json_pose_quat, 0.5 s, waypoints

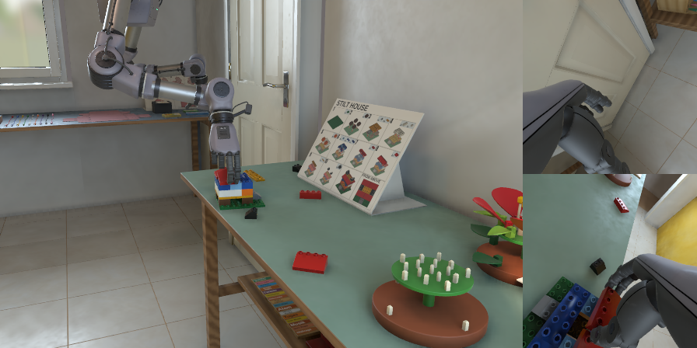R 314 -520 98, 0 26 -97, 10 -96 -26, 57, tips 16 11 124, 24 83 126, 5 83 125, -12 43 55, -28 40 50. L 218 358 152, -47 26 -85, -88 -3 48, 96, tips 15 12 123, 26 -105 124, 5 -106 125, -16 -106 122, -39 -101 104. Base. Camera 254 -1757 428, 11 96 -26, 99 -12 0
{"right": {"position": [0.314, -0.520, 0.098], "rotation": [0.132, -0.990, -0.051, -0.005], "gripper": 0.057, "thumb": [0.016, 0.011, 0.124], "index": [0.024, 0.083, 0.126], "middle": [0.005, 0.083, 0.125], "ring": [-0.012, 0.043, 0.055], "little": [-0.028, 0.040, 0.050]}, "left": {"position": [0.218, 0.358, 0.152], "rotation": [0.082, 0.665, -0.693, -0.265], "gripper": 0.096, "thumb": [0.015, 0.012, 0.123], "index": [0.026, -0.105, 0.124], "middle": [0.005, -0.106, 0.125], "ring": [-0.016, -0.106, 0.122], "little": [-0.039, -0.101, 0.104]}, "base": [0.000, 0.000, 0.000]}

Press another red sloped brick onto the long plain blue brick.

{"right": {"position": [0.313, -0.520, 0.095], "gripper": 0.042, "thumb": [0.019, 0.042, 0.117], "index": [0.022, 0.066, 0.124], "middle": [0.005, 0.067, 0.122], "little": [-0.027, 0.040, 0.051]}, "left": {"rotation": [0.083, 0.665, -0.693, -0.264], "little": [-0.040, -0.102, 0.103]}}
